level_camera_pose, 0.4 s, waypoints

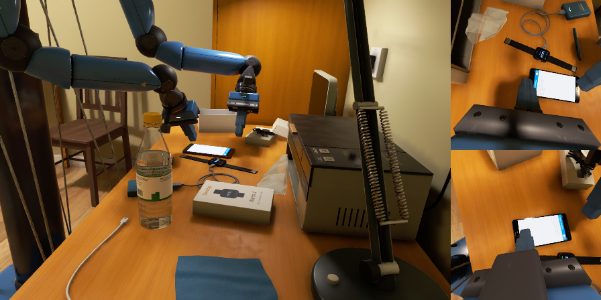R -89 299 952, 30 82 49, 95 -22 -22, 0. L 54 280 953, -13 82 -56, -98 0 22, 0. Base. Camera 351, 1 34 94, 100 -4 0
R478575488530582549595478478000 L513570488487582444402500522000 B500500500

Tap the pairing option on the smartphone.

R489577484
